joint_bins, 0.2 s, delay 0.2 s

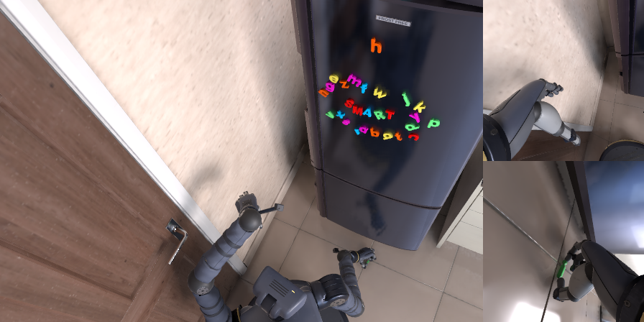R joints -10 14 8 71 -37 -68 57, 264 -511 2, -49 -30 -82, 53 -85 -1, 23, tips 16 20 107, 17 72 108, 6 43 69, -10 41 61, -21 40 55. L joints 159 0 -92 55 118 -106 58, 370 -50 938, 0 0 -100, -100 0 0, 96, tips 15 12 123, 21 -106 124, 4 -106 125, -13 -107 122, -28 -104 102. Torso joints 145. Camera -251 -124 2397, 50 4 -87, -28 -94 -20

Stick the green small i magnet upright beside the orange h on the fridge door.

119 129 134 139 141 140 129 55 128 128 128 128 128 128 128 128 128 128 128 128 128 128 129 128 128 128 128 128 128 128 255 128 128 128 128 128 128 128 128 128 128 128 128 128 128 128 128
